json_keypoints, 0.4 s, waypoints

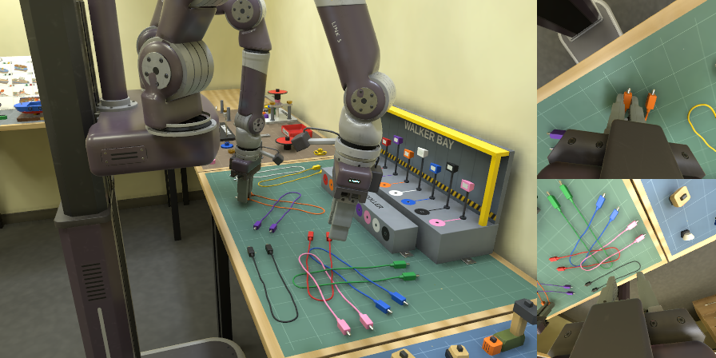R 289 -402 184, -12 11 -99, -39 -92 -5, 36. L 245 110 19, -8 6 -99, 64 77 -1, 12. Base. Camera -2 -980 531, 26 89 -38, 96 -28 -1
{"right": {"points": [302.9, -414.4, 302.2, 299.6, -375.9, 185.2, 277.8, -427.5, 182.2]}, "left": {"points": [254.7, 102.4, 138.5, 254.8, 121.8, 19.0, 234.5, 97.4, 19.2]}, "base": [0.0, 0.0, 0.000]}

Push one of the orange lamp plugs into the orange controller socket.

{"right": {"points": [303.5, -415.3, 301.5, 300.0, -376.4, 184.6, 278.4, -428.0, 181.5]}, "left": {"points": [278.5, 105.9, 175.6, 284.2, 109.3, 55.3, 265.6, 101.0, 55.9]}, "base": [0.3, 0.0, 0.000]}
